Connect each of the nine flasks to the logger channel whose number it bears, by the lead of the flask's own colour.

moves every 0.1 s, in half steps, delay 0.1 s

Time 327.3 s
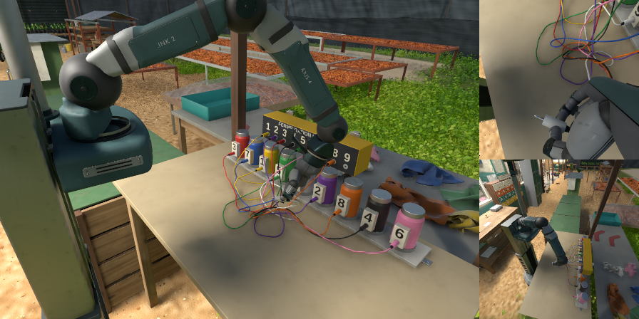C527 R533616412443560443513574566000t519534606i519557608m506540564e504498411

R526492499482562481500
R523492501484562482500
R521492502484562482500
R520492503487562482500
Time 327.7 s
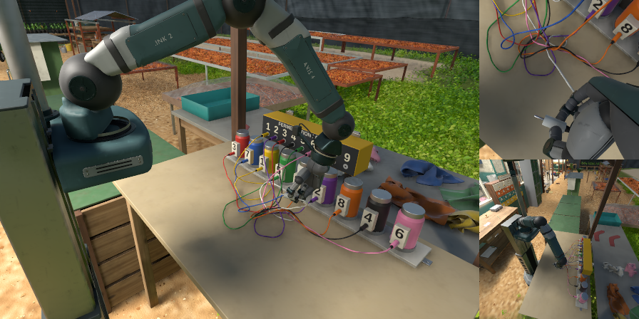C527 R538615413430563466549577540000t518534606i519557608m506540564e502494408

R516494506489562481500
R516494508490564483500
R515494511493564483500
R515494514494564482500
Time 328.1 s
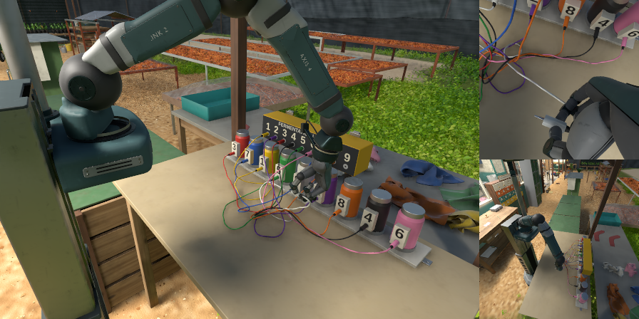C527 R541614415429569491569572509000t519534606i519557608m506540564e500491407

R518494522497564482500
R526494530499564481500
R536494541502564482500
R546492551504564482500
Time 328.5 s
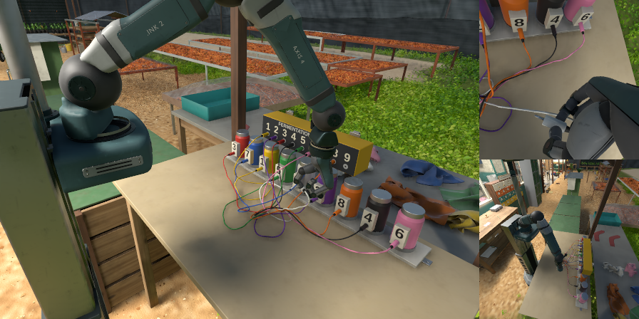C527 R546613421442579521573562471000t519534606i519557608m506540564e498486408

R557492563507564483500
R564492570510562483500
R566494573513560484500
R565498571514554485500
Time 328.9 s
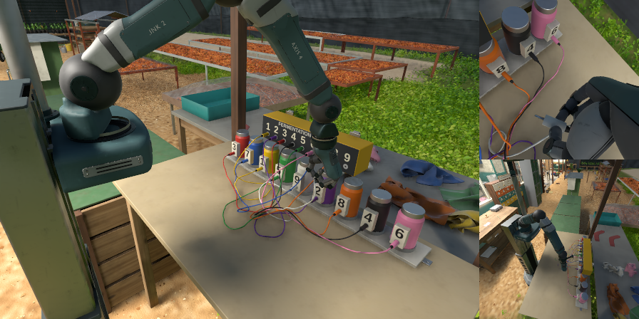C527 R562611437473583549557555439000t519534606i519557608m506540564e497488415

R560506563514544488500
R555514554512532489500
R546522541508518494500
R535528532503506498500
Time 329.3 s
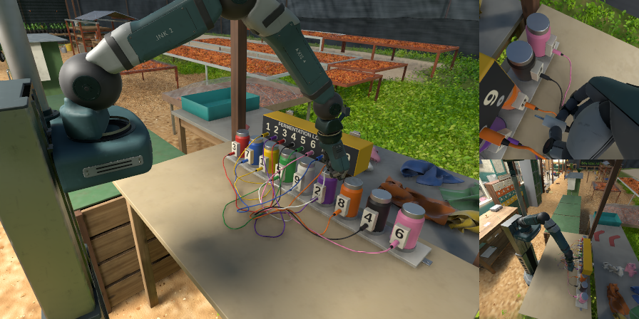C527 R574612449495579561543557429000t519534606i519557608m506540564e500494420

R525526521
R518520514
R510510507
hold
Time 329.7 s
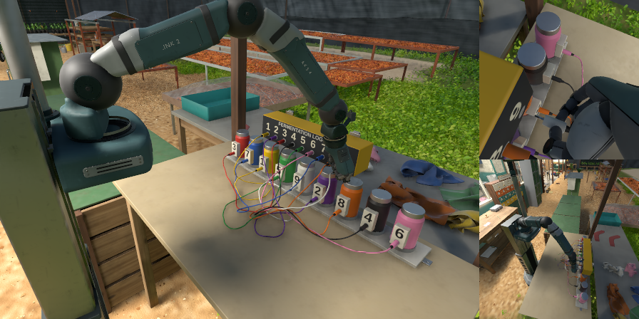C527 R581618455497578562541557429000t519534606i519557608m506540564e503503423

hold
hold
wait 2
R500496503500498497500
R502492506501498494500
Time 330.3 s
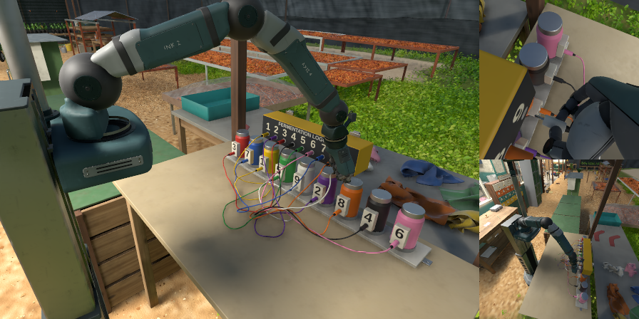C527 R581618455498578562542557429000t519534606i519557608m506540564e503503423

R505494507
R507500507
R507502507
R510500507
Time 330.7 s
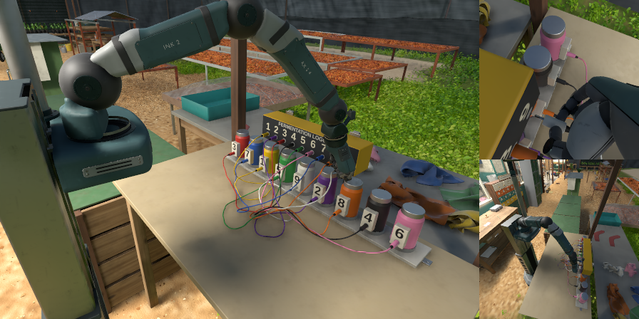C527 R582617457499578562543557430000t519534606i519557608m506540564e503503423

R509498506
R506500505
R506500505
R506500505
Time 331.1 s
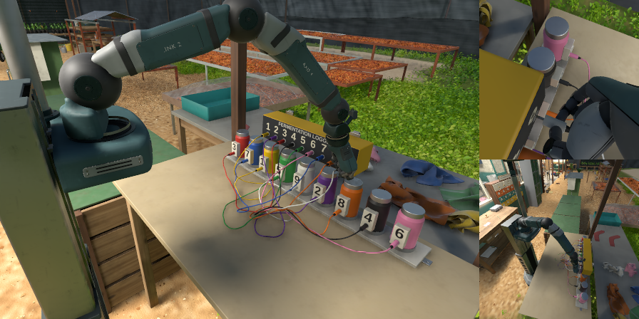C527 R584617458499578563543557430000t519534606i519557608m506540564e503504424

hold
hold
R506498505
R510498507500500500500
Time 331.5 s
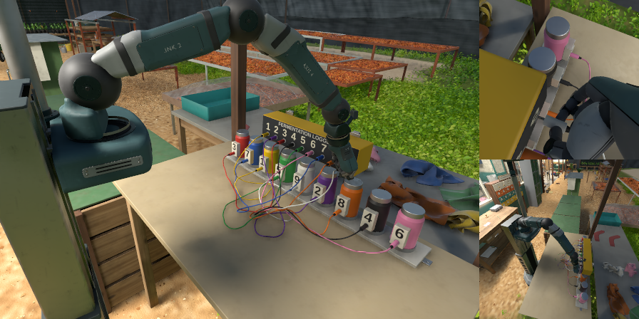C527 R584617458499578563543557430000t518534606i519557608m506540564e504505424

R513498511
R514500512500502500500
R514498512
R514498512
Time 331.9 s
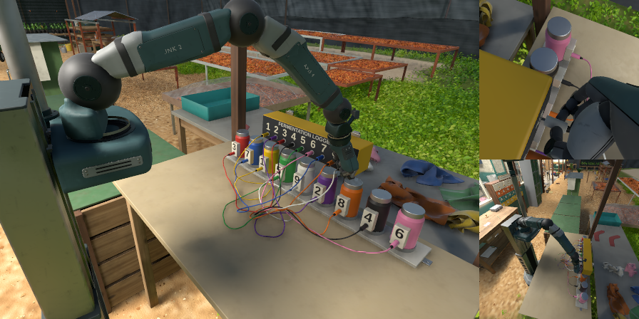C527 R585617459499578563542557430000t517534606i519557608m506540564e504507424

R513498511500500500500
R511498509
R509498509500500500500
hold
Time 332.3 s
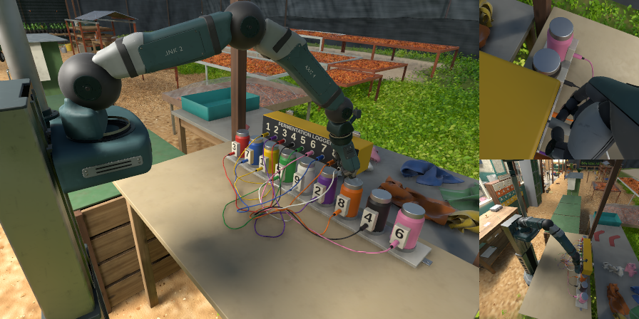C527 R586617460499578563541558430000t516535605i519557608m506540564e504508425

hold
R502498503t502504498i501494497
R499500498t501500500i500499500
R499500498t500498500i500502500
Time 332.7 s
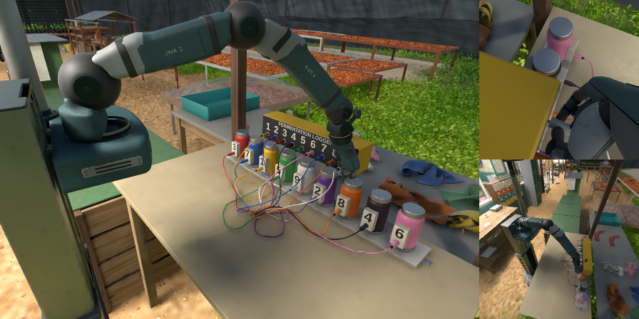C527 R586617460499578563541558430000t516535605i519558608m506540564e504508425

R499500498t500495502i500504500
R496502498500496497500t500495500i500504499
R494502495500490493500t500497500
R493502493499490491500t500500499
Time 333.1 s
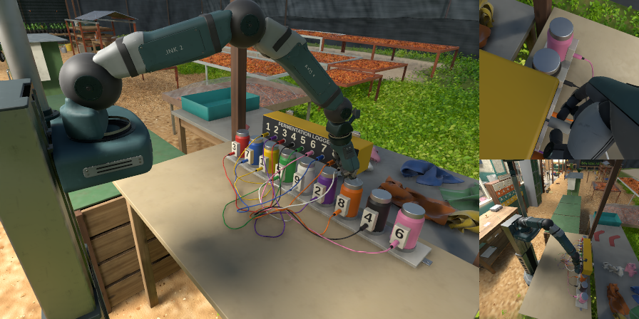C527 R586617460499578563543557430006t516531606i518562608m506540564e504507425

R493502493499490491500i499502500m500501505
Rt501500500m501501506
Rm501501506
Rm500502505
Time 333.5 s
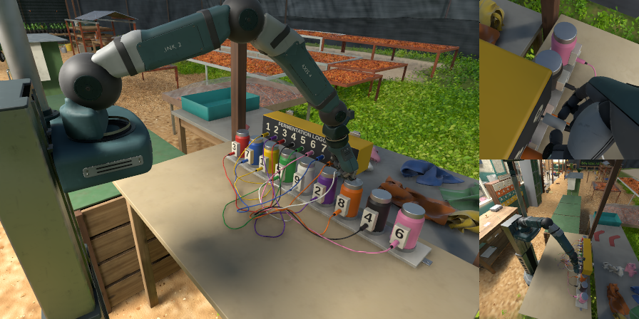C527 R584618459499578562551554433008t517530606i518564608m506541569e503504424

Rt501500501m500502504
hold
Ri500499500
Rt500505500i501495500
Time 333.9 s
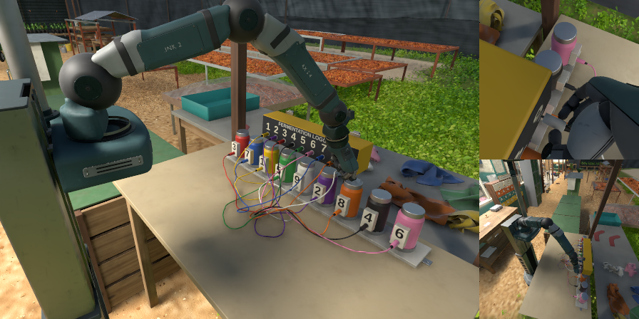C527 R584618459499578562551554433009t518530607i518565608m506543574e503504424

hold
R500500500502500499500i501495500
Ri500495500
R500500500500500500500t500501498i500496498
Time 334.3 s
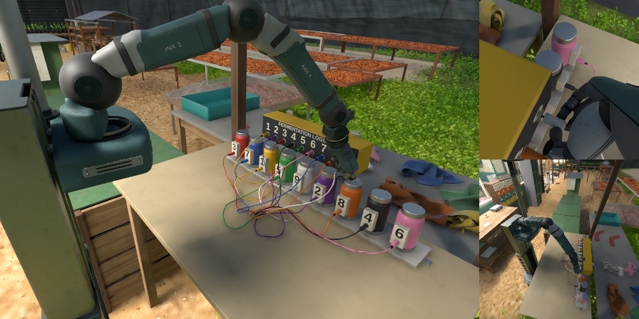C527 R584618459500578563551554433003t517534607i518560608m506543574e503504424

Rt501509494i502489493m500500498
Rt503518489i504483488m500500497
Rt503520488i504482487m500500497
Rt503521488i504481488m500500497
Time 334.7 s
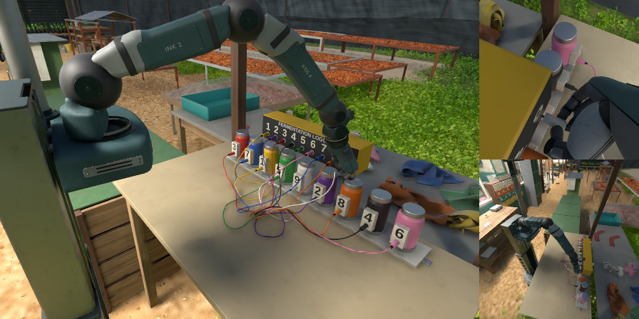C527 R584618459499578562551554433000t518535605i519557606m506543571e503504424

Rm500500497
R501500502m500500497
R505500504m500500497
R507500507
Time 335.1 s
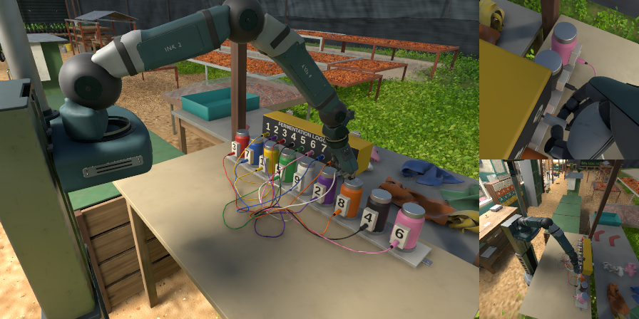C527 R584618459499578562551554433000t518536605i519558607m506543568e503505424

R509498509i504480487m500500497
R513498511500502500500
R514498512
R514498512500500500500m500501498
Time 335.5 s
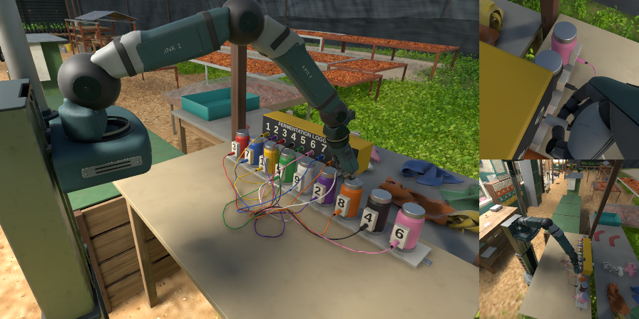C527 R585618459500578563550555433000t516536605i519558607m506543564e504506424

R515498514500500500500
R516498516
hold
hold
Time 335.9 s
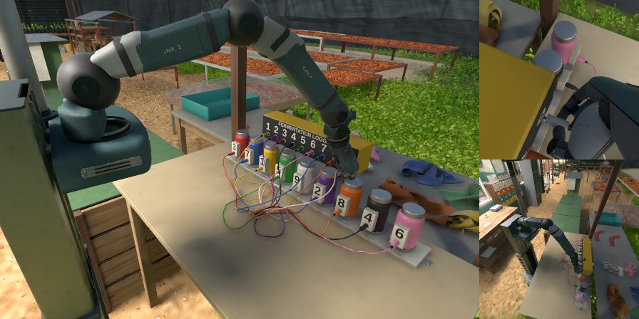C527 R585618460500578563549555432000t515537604i519558607m506544563e504507425

hold
R516496513498496504500
R518494514496494505500
R515496514499500506500
R510496515501506502500
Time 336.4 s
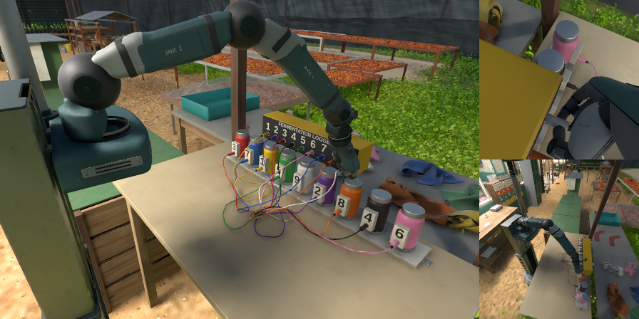C527 R586618460497578562547556432000t515537604i519558607m506544563e504508425

R510500515504506495500
R510502515503502490500
R512502514502496489500
R514504510500490490500
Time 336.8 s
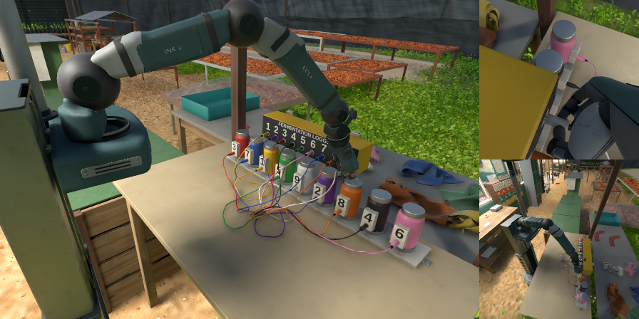C527 R586618461502577564547556432000t515537604i518558607m506544563e504507425

R516502508497488495500
R516500508495490503500
R515498511498498504500
R514498512501504504500
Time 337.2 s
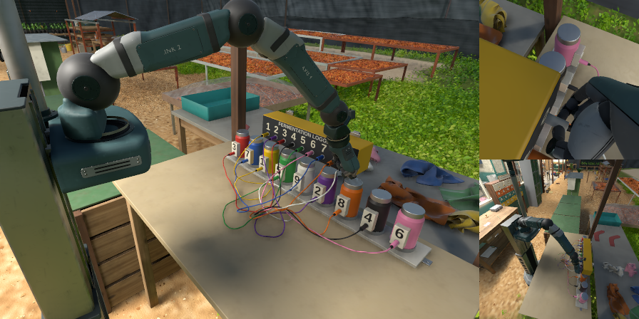C527 R586618460499578563551554433000t516536604i518558607m506544563e504507425

hold
hold
R510500510t503515492i503484491m500501500
R506500505500500500500t501505498i501494498m500501500
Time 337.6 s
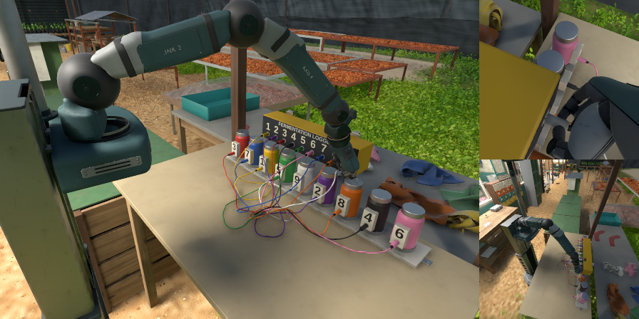C527 R586618460500578563549555432000t516536604i519558607m506544563e504507425

R504500502t500499500i500501500m500499500
R501500502t500497502i499503500m500499500
R500496497t500495501i499504499
R500490490500500500500t500483500i498517499m500499505
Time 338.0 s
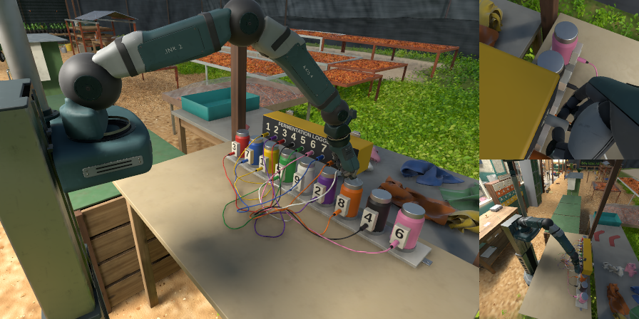C527 R586617460500578563549555432005t515533606i518561608m506544563e504506425

R498480484500502500500t499480502i497521501m500499507
R498474480500502500500t500486502i498514501m500499507
R490472473500504500500i499505501m500500506
R481470467500504500500m500501505
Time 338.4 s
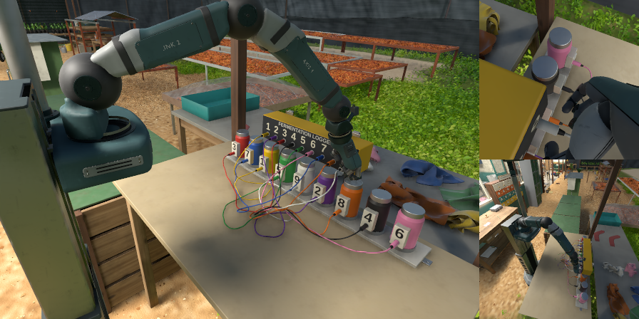C527 R586613457501578563548555431031t515515608i516580608m506543570e503503423

R468470462500504500500
R457472457500506500500
R448472451500506500500
R440472447500506503500
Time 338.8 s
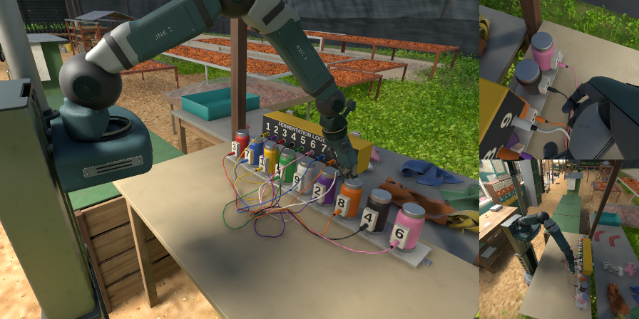C527 R576606446505578563545555429032t515515608i516580609m506544574e497488417

R432472443500508503500
R427472442500508500500
R432474445500508500500
R443478454500506503500
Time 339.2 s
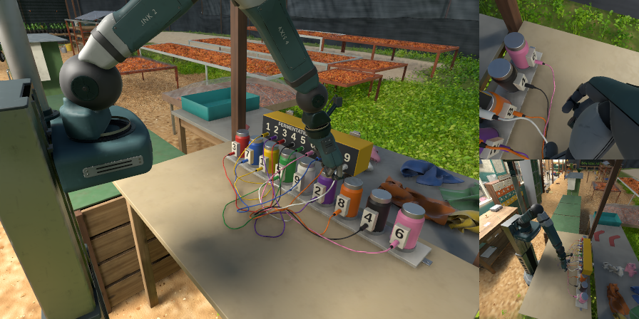C527 R563601435508578563541555427032t515515608i516580609m506544574e490478413

R457484464500506503500
R473488475
R485494486
hold
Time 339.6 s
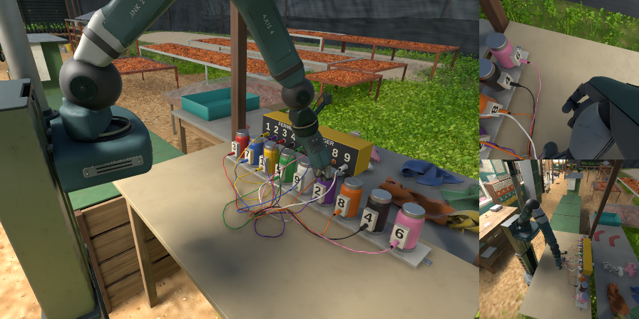C527 R555597428510578562537555425032t515515608i516580609m506544574e484470408

R500500500500500500500
hold
hold
hold
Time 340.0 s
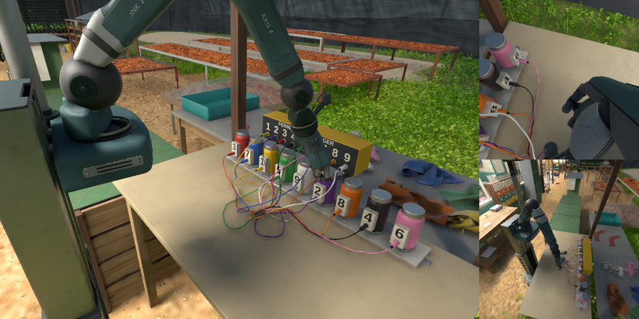C527 R555597428510578562537555425032t515515608i516580609m506544574e484470408

hold
hold
hold
hold
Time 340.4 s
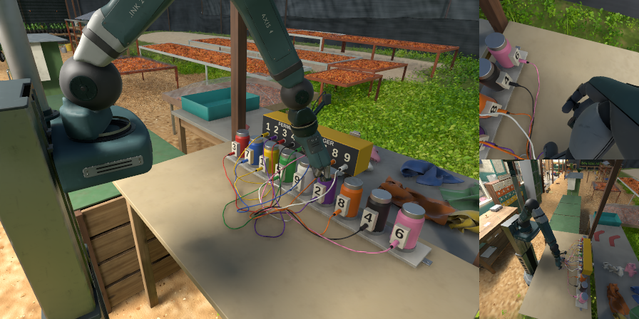C527 R555597428510578562537555425032t515515608i516580609m506544574e484470408

hold
hold
hold
hold
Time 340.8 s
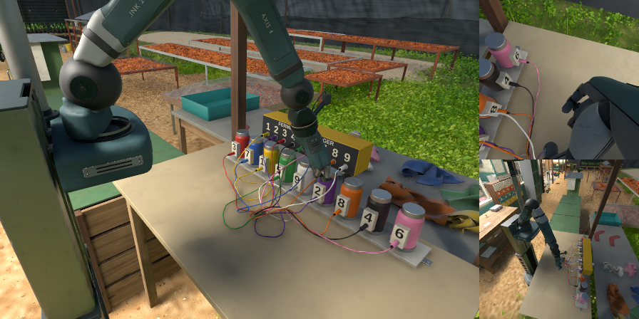C527 R555597428510578562537555425032t515515608i516580609m506544574e484470408

done
